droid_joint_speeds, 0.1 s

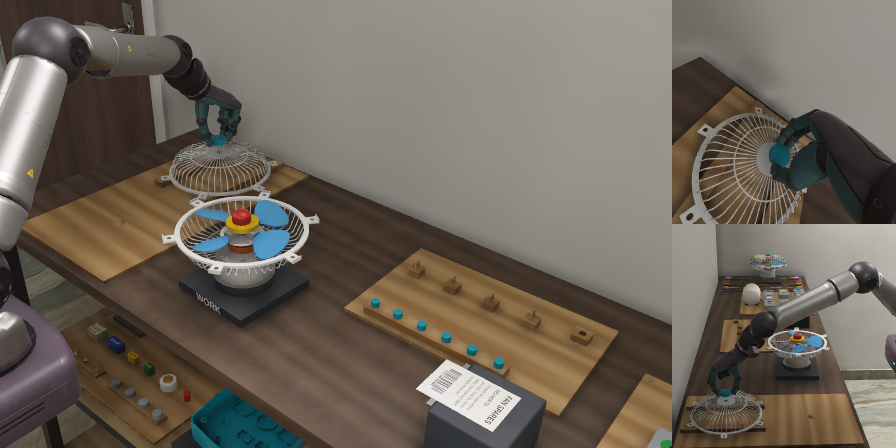R joints -30 58 -10 51 -12 40 35, 742 287 105, 0 0 -100, 100 -2 0, 29, tips 15 25 124, 24 68 125, 6 69 126, -10 43 55, -22 42 50. Torso joints 635. Base. Camera -213 -782 751, 68 52 -52, 63 -78 3

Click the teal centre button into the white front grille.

[0.01, 0.01, 0.00, -0.02, 0.00, 0.01, -0.01, 0.85, 0.000, 0.000, 0.000, 0.000, 0.000, 0.000, 0.000, 0.000, 0.000, 0.000, 0.000, 0.000, 0.000, 0.000, 0.000, 0.000, 0.000, 0.000, 0.00]
